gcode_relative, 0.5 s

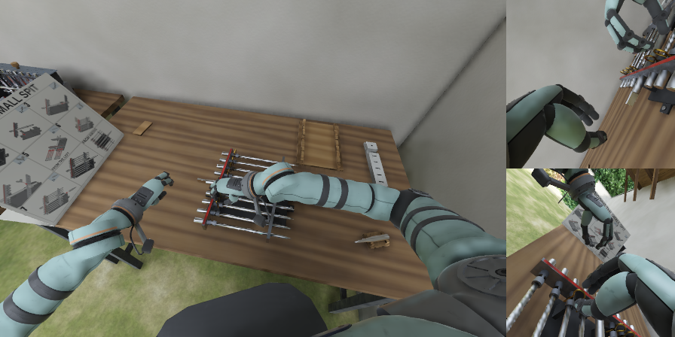R 407 -18 116, 17 26 -95, 54 78 31, 18, tips 12 24 104, 17 55 106, 4 55 106. L 467 124 136, 60 -16 -79, -57 61 -56, 18, tips 12 -24 104, 17 -54 105, 3 -55 105. Base. Camera 109 -20 613, 60 -17 -78, -25 -97 2

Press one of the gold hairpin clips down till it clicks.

T1 G91 G1 X-0.2 Y0.2 Z-3.3 A0.0 B0.0 C0.0 S18.0
